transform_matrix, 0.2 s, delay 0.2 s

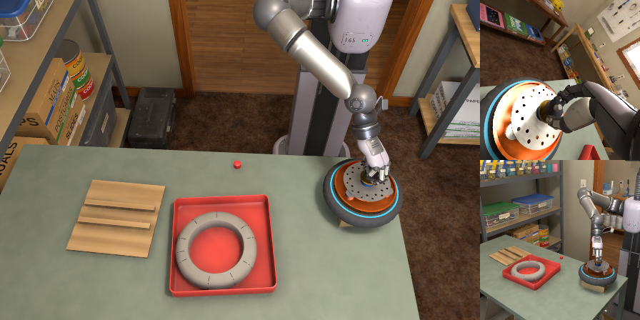R 567 -5 167, -1 0 -100, 87 50 0, 26, tips 12 21 104, 20 61 105, 5 59 105, -8 34 49. Base. Camera 1128 -301 984, -58 -3 -81, -5 100 0
matrix: -0.500 0.866 -0.006 0.567 0.866 0.500 0.001 -0.005 0.003 -0.004 -1.000 0.167; gripper: 0.026; thumb: 0.012 0.021 0.104; index: 0.020 0.061 0.105; middle: 0.005 0.059 0.105; ring: -0.008 0.034 0.049
base: 0.000 0.000 0.000

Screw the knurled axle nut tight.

matrix: 0.433 0.901 0.002 0.567 0.901 -0.433 -0.002 -0.005 -0.001 0.003 -1.000 0.168; gripper: 0.011; thumb: 0.014 0.039 0.099; index: 0.019 0.051 0.103; middle: 0.005 0.050 0.102; ring: -0.008 0.035 0.047
